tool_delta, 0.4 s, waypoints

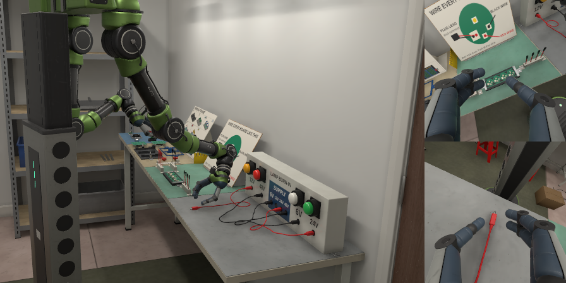R -33 644 1726, -69 64 -34, -65 -33 69, 36, tips 0 -27 145, 12 26 147, -12 26 147. L -267 442 2079, 74 65 18, -5 32 -95, 35, tips 0 27 146, 12 -26 146, -12 -26 146. Base. Camera 692, 1 22 97, 100 -3 0

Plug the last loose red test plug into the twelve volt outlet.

R498499504500500500495t500504500i500496500m500496500 L500500500500500500499t500500500i500500500m500500500
